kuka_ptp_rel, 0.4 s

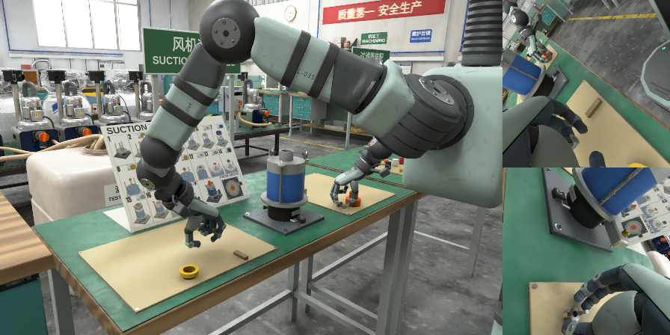R joints 113 54 29 124 11 18 -81, 423 -191 17, 0 0 -100, 76 65 0, 21, tips 13 22 105, 20 56 105, 5 57 105, -8 34 55. L joints 128 38 -16 93 -29 -48 -113, 414 350 58, 0 0 -100, 4 100 0, 15, tips 14 -20 90, 14 -59 92, 6 -37 63, -8 -34 55. Torso joints 745. Base. Camera -164 769 416, 70 -67 -26, -69 -73 1

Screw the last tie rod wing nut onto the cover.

R: PTP_REL {A1 -0.46, A2 0.01, A3 -0.11, A4 -0.23, A5 -0.46, A6 0.07, A7 -0.40}
R: GRIP(17.3)
R: SET_thumb({thumb_x 0.1, thumb_y 3.4, thumb_z 0.0})
R: SET_index({index_x 0.0, index_y -2.4, index_z 0.4})
R: SET_middle({middle_x 0.0, middle_y -3.6, middle_z 0.0})
L: PTP_REL {A1 0.04, A2 -0.02, A3 -0.02, A4 0.05, A5 0.01, A6 0.02, A7 -0.01}
L: GRIP(15.7)
